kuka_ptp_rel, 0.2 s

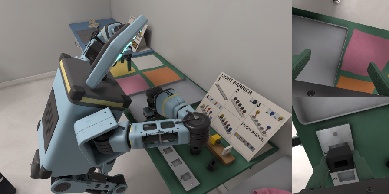R joints 130 31 -100 128 -87 82 7, 368 -96 66, 0 -1 -100, 100 0 0, 44. L joints 144 55 -72 126 -56 110 -101, 346 236 284, 1 -1 -100, 1 100 -1, 110. Torso joints 349. Base. Camera 4 -721 830, 35 70 -62, 89 -45 0

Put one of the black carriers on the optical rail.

R: PTP_REL {A1 0.00, A2 0.06, A3 -0.05, A4 0.41, A5 -0.10, A6 0.09, A7 0.59}
R: GRIP(38.1)
